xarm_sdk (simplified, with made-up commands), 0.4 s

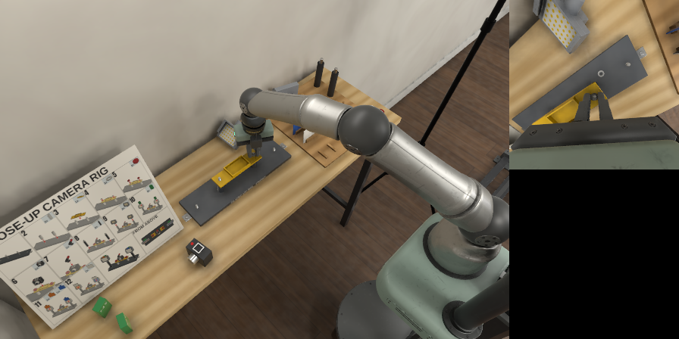R 643 168 86, 0 -1 -100, -49 -87 0, 14. Base. Camera 85 679 1060, 42 -39 -82, -67 -74 1
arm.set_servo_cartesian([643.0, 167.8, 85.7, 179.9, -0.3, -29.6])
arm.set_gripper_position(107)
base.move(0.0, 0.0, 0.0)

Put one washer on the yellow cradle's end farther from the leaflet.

arm.set_servo_cartesian([643.0, 167.8, 81.7, 179.9, -0.4, -29.6])
arm.set_gripper_position(56)
base.move(0.0, -0.1, 0.0)
